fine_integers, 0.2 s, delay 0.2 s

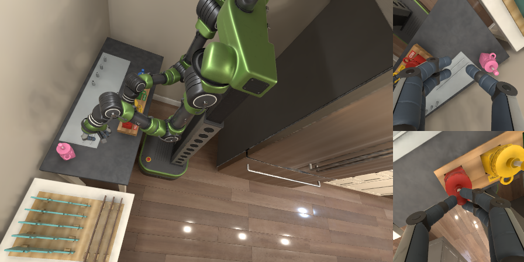R 354 129 1014, -2 -6 -100, -34 -94 6, 4, tips 0 -10 144, 12 11 146, -12 12 146. L 418 350 1153, 0 0 -100, 77 64 0, 22, tips 0 21 145, 12 -19 146, -12 -19 147. Base. Camera 213 655 2012, -24 -46 -85, -94 -13 33
35391,12879,101429,30354,-5382,-191,370,0,-957,14357,1152,1056,14579,-1151,1189,14605,41844,34984,115277,-13275,-28424,8,2244,0,2052,14543,1152,-1924,14636,-1152,-1880,14680,0,0,0

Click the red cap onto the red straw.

35346,12797,101484,30338,-5380,-201,1060,0,-1333,14402,1151,1489,14629,-1152,1580,14629,41863,34985,115247,-13271,-28418,2,2244,0,2061,14539,1152,-1960,14631,-1152,-1869,14685,-9,7,0
